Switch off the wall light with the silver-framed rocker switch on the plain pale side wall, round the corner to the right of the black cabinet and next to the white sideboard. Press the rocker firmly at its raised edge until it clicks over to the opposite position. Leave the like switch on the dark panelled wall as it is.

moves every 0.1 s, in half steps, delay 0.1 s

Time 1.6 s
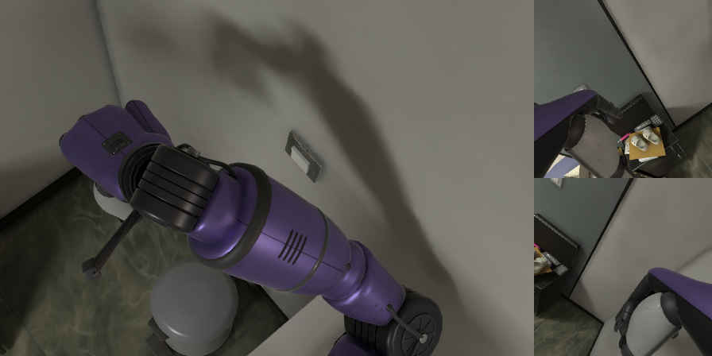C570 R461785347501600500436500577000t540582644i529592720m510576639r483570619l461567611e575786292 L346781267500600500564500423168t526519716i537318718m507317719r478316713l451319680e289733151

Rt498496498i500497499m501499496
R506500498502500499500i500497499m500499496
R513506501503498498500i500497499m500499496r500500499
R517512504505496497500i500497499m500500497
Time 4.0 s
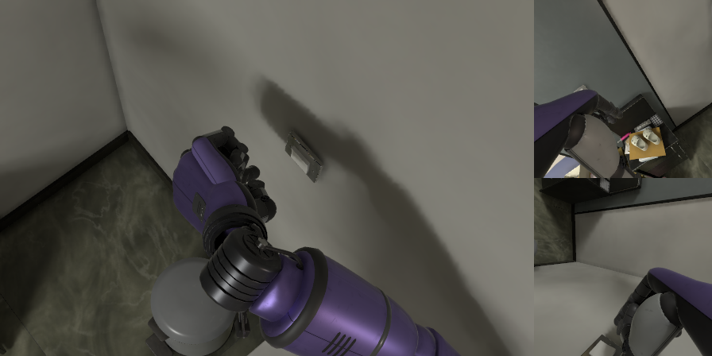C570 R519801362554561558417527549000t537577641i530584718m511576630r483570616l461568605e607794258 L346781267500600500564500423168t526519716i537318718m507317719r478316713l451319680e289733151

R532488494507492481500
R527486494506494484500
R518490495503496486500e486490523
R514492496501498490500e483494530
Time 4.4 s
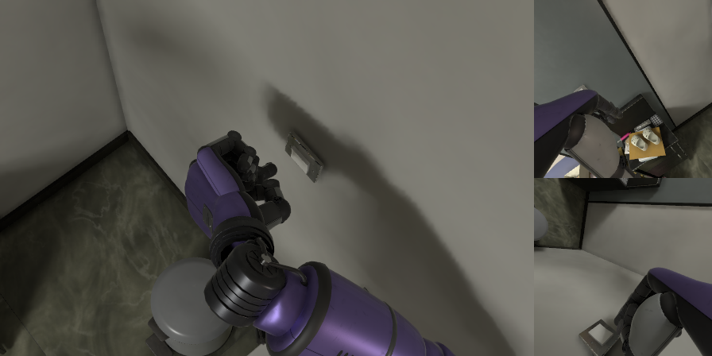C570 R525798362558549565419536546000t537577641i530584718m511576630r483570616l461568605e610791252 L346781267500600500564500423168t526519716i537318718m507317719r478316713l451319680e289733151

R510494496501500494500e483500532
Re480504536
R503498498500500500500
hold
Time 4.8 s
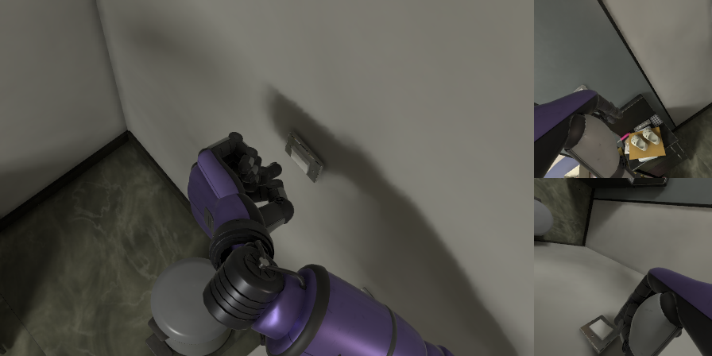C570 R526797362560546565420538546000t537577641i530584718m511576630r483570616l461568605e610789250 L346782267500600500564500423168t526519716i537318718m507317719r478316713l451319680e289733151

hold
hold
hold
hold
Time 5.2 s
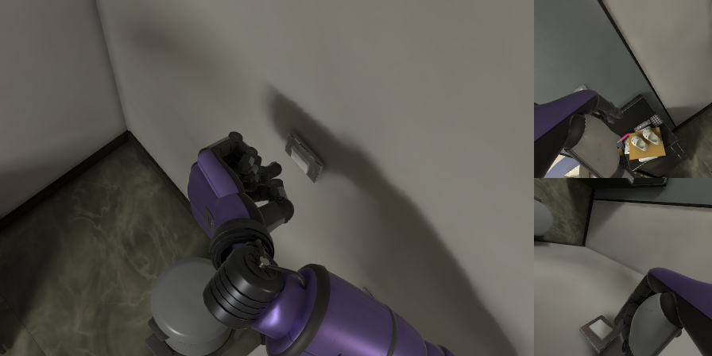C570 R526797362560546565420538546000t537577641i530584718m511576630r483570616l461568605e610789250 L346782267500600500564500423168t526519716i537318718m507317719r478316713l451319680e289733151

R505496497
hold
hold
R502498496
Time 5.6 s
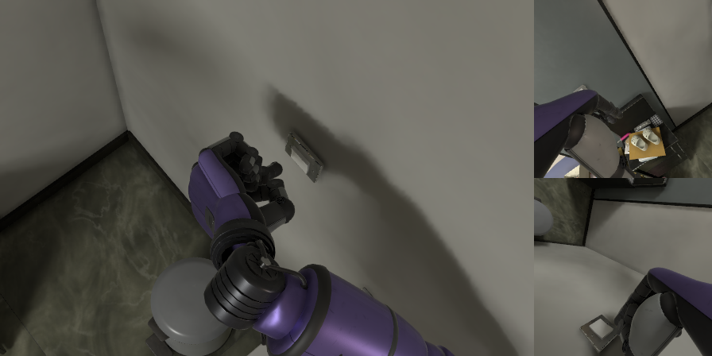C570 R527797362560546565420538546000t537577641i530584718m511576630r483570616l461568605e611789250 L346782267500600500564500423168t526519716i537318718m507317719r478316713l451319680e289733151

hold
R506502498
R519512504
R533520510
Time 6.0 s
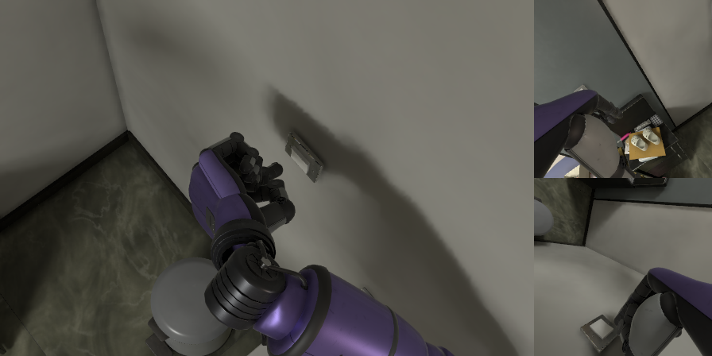C570 R527798362560546565420539546000t537577641i530584718m511576630r483570616l461568605e611789250 L346782267500600500564500423168t526519716i537318718m507317719r478316713l451319680e289733151

R539520516
R537516517
R527508513
R520500509
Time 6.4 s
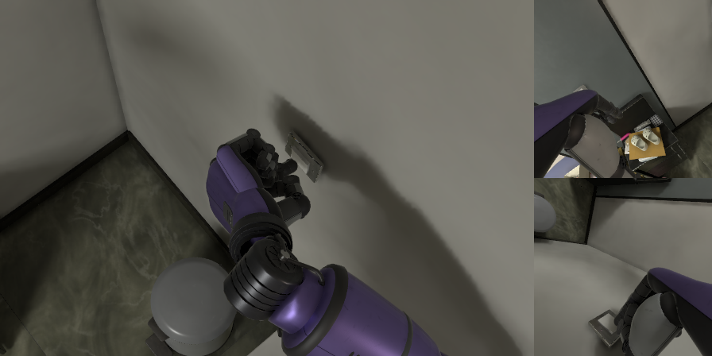C570 R534802365560546565420539546000t537577641i530584718m511576630r483570616l461568605e614787243 L346782267500600500564500423168t526519716i537318718m507317719r478316713l451319680e289733151

R516498506
R513498506
R510498505e487508535
Re484508539
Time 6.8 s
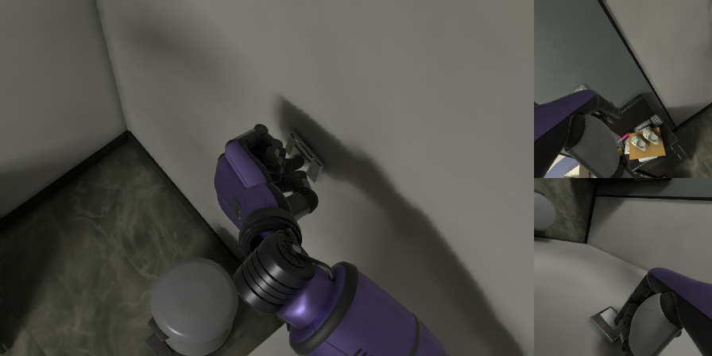C570 R537802367560547565420538546000t537577641i530583718m511576630r483570616l461568605e615787240 L346782267500600500564500423168t526519716i537318718m507317719r478316713l451319680e289733151

R497498495
R482496483i499501500
R456492464
R436486451
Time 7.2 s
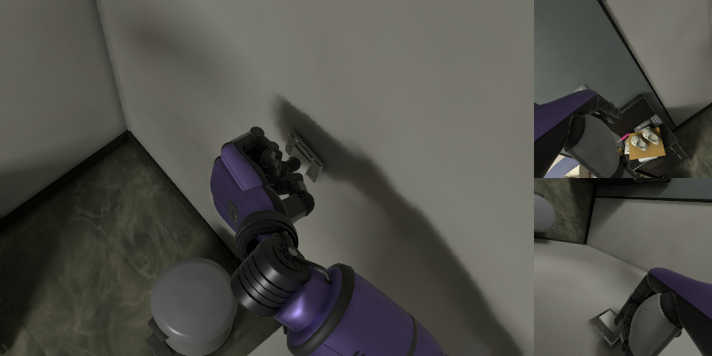C570 R534802365559547565420538546000t537577641i530582717m511576630r483570616l461568605e615787241 L346782267500600500564500423168t526519716i537318718m507317719r478316713l451319680e289733151

R426486443i500502501e451524605
R430488445
R446488456
R461492468
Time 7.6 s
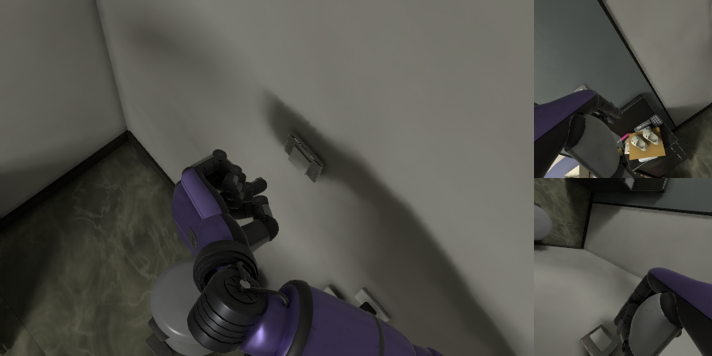C570 R518799354559546567419537546000t537577640i530583718m511576630r483570616l461568605e610790252 L346782267500600500564500423168t526519716i537318718m507317719r478316713l451319680e289733151

R482494483
hold
hold
hold
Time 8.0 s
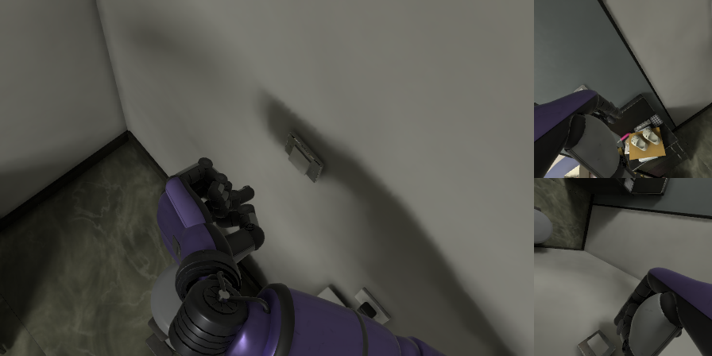C570 R515799351560546566420538546000t537577640i530584718m511576630r483570616l461568605e606791259 L346782267500600500564500423168t526519716i537318718m507317719r478316713l451319680e289733151

Rt500500501i499502501
Rt499500519i498520505m500500511r500499504
Rt495480558i499543508m498507542r500495528l501496514
Rt491435574i499573504m496549577r496529577l499506555
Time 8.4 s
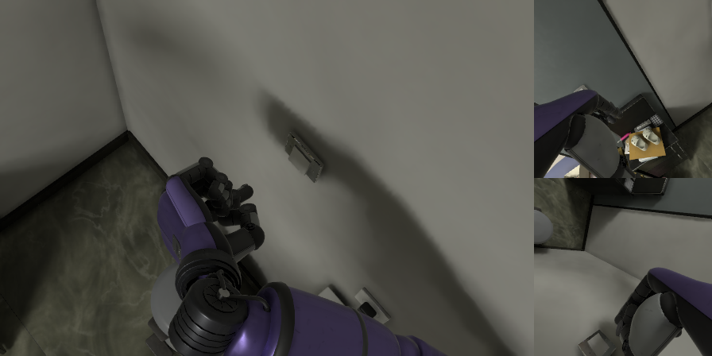C570 R515799351560546565420538546000t537577653i529593721m511575637r483569618l461568605e606791259 L346782267500600500564500423168t526519716i537318718m507317719r478316713l451319680e289733151

Rt492415553i503578496m496588572r494587590l493554582
Rt495431518i505548495m498586541r495611562l493613557
Rt498464498i504521496r499582518l493595520
Rt499485497i505514496m501525500r501533499l494550493
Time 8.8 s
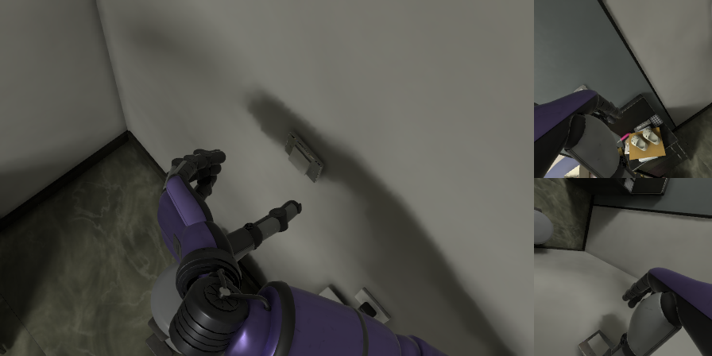C570 R515799351560547565420539546149t527491718i533670722m506664719r477664716l455649691e606791259 L346782267500600500564500423168t526519716i537318718m507317719r478316713l451319680e289733151

Rm500514500r501511498l498515493
Ri503511497m500510500
Rr500503499
hold
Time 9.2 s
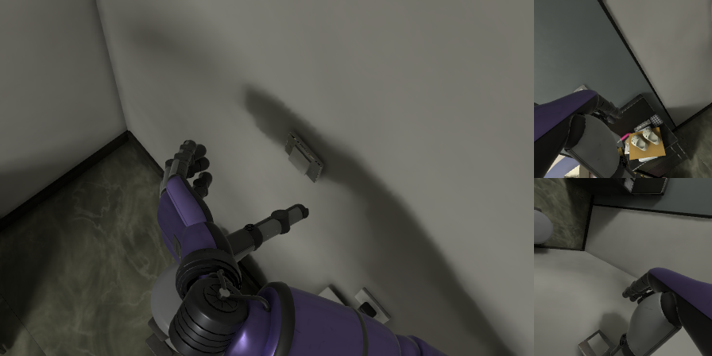C570 R515799351560546565420538546168t526481716i537679719m507683719r478684713l451678681e606791259 L346782267500600500564500423168t526519716i537318718m507317719r478316713l451319680e289733151

hold
hold
hold
hold
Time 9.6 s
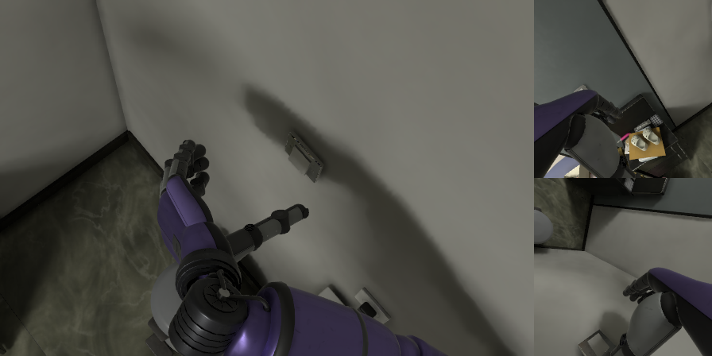C570 R515799351560546565420538546168t526481716i537682718m507683719r478684713l451678681e606791259 L346782267500600500564500423168t526519716i537318718m507317719r478316713l451319680e289733151

hold
hold
hold
hold
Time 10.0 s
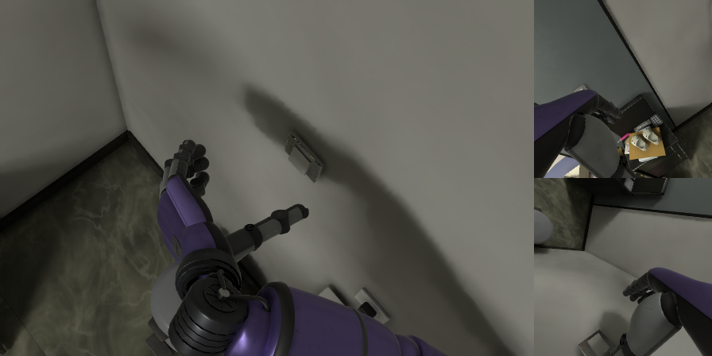C570 R515799351560546565420538546168t526481716i537682718m507683719r478684713l451678681e606791259 L346782267500600500564500423168t526519716i537318718m507317719r478316713l451319680e289733151

hold
hold
hold
hold
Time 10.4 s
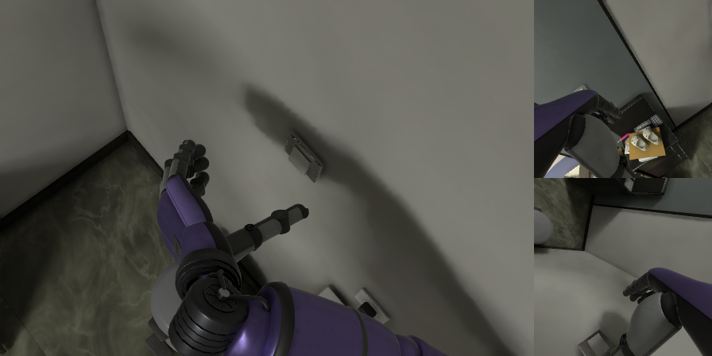C570 R515799351560546565420538546168t526481716i537682718m507683719r478684713l451678681e606791259 L346782267500600500564500423168t526519716i537318718m507317719r478316713l451319680e289733151

done
